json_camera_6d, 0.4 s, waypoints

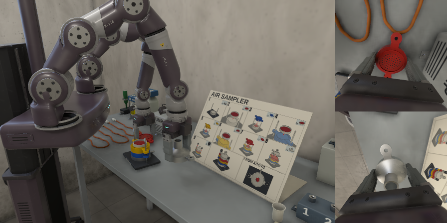R 35 141 866, 3 95 31, 71 -24 66, 80. L -111 127 1244, 2 95 31, 82 -20 54, 80. Base. Camera 523, -3 -95 -31
{"right": {"position": [0.035, 0.141, 0.866], "rotation": [-0.706, -0.195, 0.681, 0.707, -0.241, 0.665], "gripper": 0.080}, "left": {"position": [-0.111, 0.127, 1.244], "rotation": [-0.576, -0.242, 0.781, 0.817, -0.199, 0.541], "gripper": 0.080}, "base": [0.000, 0.000, 0.000]}

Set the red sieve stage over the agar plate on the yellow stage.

{"right": {"position": [0.035, 0.141, 0.865], "rotation": [-0.700, -0.195, 0.687, 0.713, -0.248, 0.656], "gripper": 0.072}, "left": {"position": [-0.112, 0.104, 1.232], "rotation": [-0.564, -0.241, 0.790, 0.825, -0.194, 0.531], "gripper": 0.072}, "base": [0.001, 0.000, 0.000]}
